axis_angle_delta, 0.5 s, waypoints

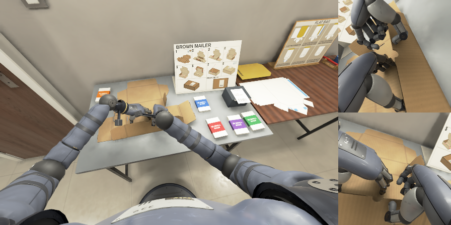R 514 37 50, 14 30 -94, 98 -17 9, 25, tips 16 20 106, 16 76 107, 6 43 74, -10 40 66, -21 39 59. L 523 112 15, 2 0 -100, -27 96 0, 92, tips 15 5 125, 21 -99 125, 2 -103 123, -12 -100 122, -27 -98 105. Base. Head -6 54. Camera 121 -7 628, 59 -6 -81, -11 -99 0

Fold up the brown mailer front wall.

right position: -4.3 -2.6 4.0; rotation: -0.36 -0.11 0.93 22.3; gripper: 2.5; thumb: 0.0 -0.1 0.1; index: 0.0 0.0 0.1; middle: 0.0 0.0 0.0; ring: 0.0 0.0 0.0; little: 0.0 0.0 0.0
left position: -0.4 0.2 -1.5; rotation: 0.78 0.59 -0.21 2.8; gripper: 8.9; thumb: 0.0 -0.2 0.0; index: 0.0 0.1 0.0; middle: 0.2 0.3 0.2; ring: 0.0 -0.1 0.0; little: 0.0 -0.2 0.0
base: 0.0 0.0 0.0
head: 0.2 0.0
